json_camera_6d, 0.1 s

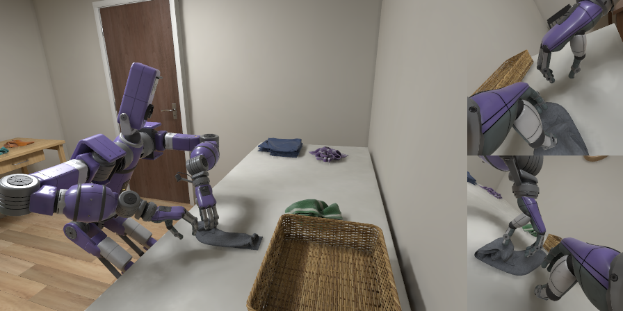R -162 266 983, 45 84 32, 88 -47 -1, 36, tips 15 21 125, 21 72 125, 4 73 125, -13 73 121. L -107 253 1077, 6 95 30, -38 -26 89, 52, tips 15 -13 124, 21 -80 125, 4 -80 125, -13 -81 122. Base. Camera 1393, -5 -95 -30
{"right": {"position": [-0.162, 0.266, 0.983], "rotation": [-0.138, -0.287, 0.948, 0.885, -0.466, -0.012], "gripper": 0.036, "thumb": [0.015, 0.021, 0.125], "index": [0.021, 0.072, 0.125], "middle": [0.004, 0.073, 0.125], "ring": [-0.013, 0.073, 0.121]}, "left": {"position": [-0.107, 0.253, 1.077], "rotation": [-0.925, 0.163, -0.343, -0.376, -0.262, 0.889], "gripper": 0.052, "thumb": [0.015, -0.013, 0.124], "index": [0.021, -0.080, 0.125], "middle": [0.004, -0.080, 0.125], "ring": [-0.013, -0.081, 0.122]}, "base": [0.000, 0.000, 0.000]}

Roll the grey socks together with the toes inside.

{"right": {"position": [-0.162, 0.267, 0.983], "rotation": [-0.138, -0.287, 0.948, 0.885, -0.466, -0.012], "gripper": 0.037, "thumb": [0.015, 0.021, 0.125], "index": [0.021, 0.072, 0.125], "middle": [0.004, 0.073, 0.125], "ring": [-0.013, 0.073, 0.122]}, "left": {"position": [-0.109, 0.243, 1.079], "rotation": [-0.896, 0.180, -0.405, -0.433, -0.160, 0.887], "gripper": 0.051, "thumb": [0.015, -0.013, 0.124], "index": [0.021, -0.080, 0.125], "middle": [0.004, -0.080, 0.125], "ring": [-0.013, -0.081, 0.121]}, "base": [0.000, 0.000, 0.000]}
